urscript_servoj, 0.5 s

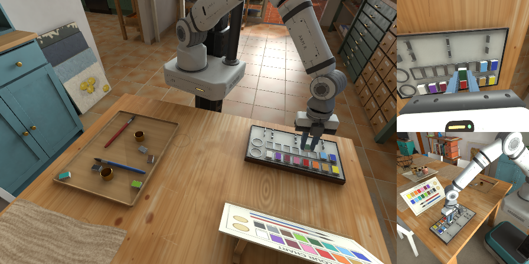R joints -70 47 87 0 38 55, 276 605 63, 5 14 -99, -25 96 12, 19. Torso joints 454. Camera 866 519 574, -62 -36 -70, -52 86 1
servoj([-1.2252, 0.8206, 1.5179, 0.0048, 0.6595, 0.9674])
rq_move(210)
set_torso([0.454])

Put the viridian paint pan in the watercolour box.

servoj([-1.2301, 0.8350, 1.5082, -0.0017, 0.6553, 0.9894])
rq_move(215)
